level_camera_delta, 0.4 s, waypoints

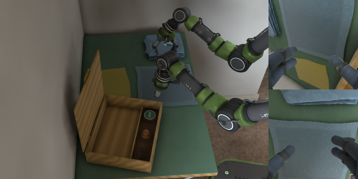R 141 1217 1338, 0 100 0, 99 0 16, 64, tips 0 -41 146, 12 40 147, -12 40 147. L 91 1222 1112, -11 82 57, -14 55 -82, 57, tips 0 37 145, 12 -36 147, -12 -37 147. Base. Camera 1349, -1 75 66, 100 1 0

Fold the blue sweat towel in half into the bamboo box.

R500508499500500500501t500500500i500500500m500500500 L522507502479562517501t500500500i500500500m500500500 B500500500
